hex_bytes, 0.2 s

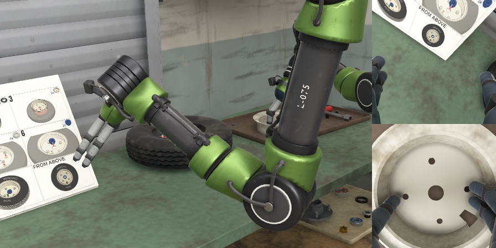R 282 477 1560, -13 98 16, 79 0 62, 96, tips 0 -57 146, 12 56 146, -12 56 147. L -205 352 1076, -49 79 38, 37 -21 90, 126, tips 0 75 146, 12 -74 146, -12 -74 146. Base. Camera 505, -1 29 96, 100 4 0

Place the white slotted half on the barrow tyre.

8067F87FF80080080032F8007B08008008507F78008427FF800800800800800800000800800800800800800800800800800800800
